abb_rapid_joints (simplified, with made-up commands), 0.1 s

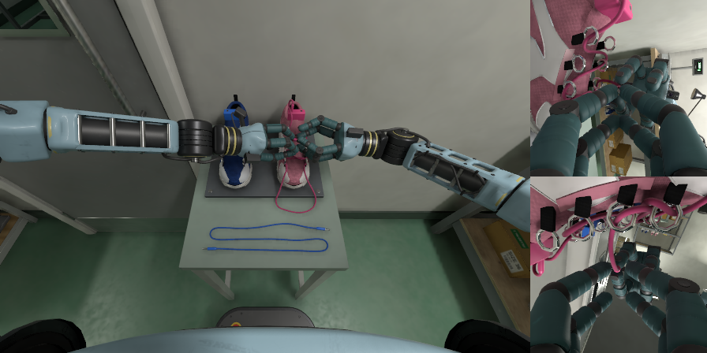R joints 57 55 -78 88 -5 52 -37, 520 -90 979, 12 99 0, -96 12 -25, 14, tips 19 -15 131, 19 15 131, -19 15 131, -19 -15 131. L joints 98 37 -119 107 -134 -5 28, 506 -60 971, 28 -89 -37, -10 -41 91, 0, tips 19 8 132, 19 -8 132, -19 -5 132, -19 7 132. Torso joints 682. Base. Head 0 55. Camera 141 -1 1372, 56 0 -83, 0 -100 0
T_ROB_R: MoveAbsJ [56.9,55.3,-78.3,88.0,-4.6,51.6,-36.6], v10, fine, tool0;
T_ROB_R: g_MoveTo 13.6;
T_ROB_R: Set_thumb [18.6,-14.9,131.0];
T_ROB_R: Set_index [18.6,14.9,131.1];
T_ROB_R: Set_middle [-18.6,15.3,131.2];
T_ROB_R: Set_ring [-18.6,-14.7,131.1];
T_ROB_L: MoveAbsJ [97.7,37.0,-119.4,106.9,-133.7,-5.1,27.6], v10, fine, tool0;
T_ROB_L: g_MoveTo 0.0;
T_ROB_L: Set_thumb [18.8,7.6,131.7];
T_ROB_L: Set_index [18.6,-7.8,132.3];
T_ROB_L: Set_middle [-18.6,-5.0,132.1];
T_ROB_L: Set_ring [-18.6,7.0,131.9];
Set_torso [682.4];
Set_base [0.0,0.0,0.0];
Set_head [0.1,55.0];

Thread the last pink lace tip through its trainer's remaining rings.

T_ROB_R: MoveAbsJ [56.9,55.5,-78.2,88.3,-4.5,51.3,-36.4], v20, fine, tool0;
T_ROB_R: g_MoveTo 12.2;
T_ROB_R: Set_thumb [18.6,-12.4,131.0];
T_ROB_R: Set_index [18.6,12.6,131.2];
T_ROB_R: Set_middle [-18.6,12.9,131.1];
T_ROB_R: Set_ring [-18.6,-12.2,131.1];
T_ROB_L: MoveAbsJ [97.7,37.0,-119.3,106.9,-133.7,-5.1,27.6], v10, fine, tool0;
T_ROB_L: Set_thumb [18.8,2.6,129.9];
T_ROB_L: Set_index [18.6,0.1,129.4];
T_ROB_L: Set_middle [-18.6,1.8,129.1];
T_ROB_L: Set_ring [-18.6,0.1,129.3];
Set_base [0.0,0.1,0.0];
